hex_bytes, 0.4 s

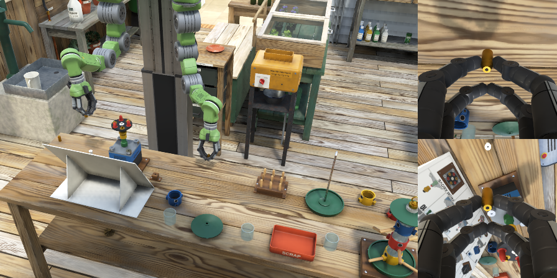R -540 986 1583, 15 98 -11, 60 0 80, 10, tips 18 -12 146, 18 13 147, -18 6 144, -18 -6 143. L 12 1182 1512, -6 98 -19, 96 0 -27, 10, tips 18 12 146, 18 -14 146, -18 -6 143, -18 6 143. Base. Camera 1270, 1 58 81, 100 -1 0

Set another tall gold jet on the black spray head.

37E86A76078D80C556FFF8008008008008008008008008008008008007FB801805800800800FFF800800800800800800800800800800800800800800800
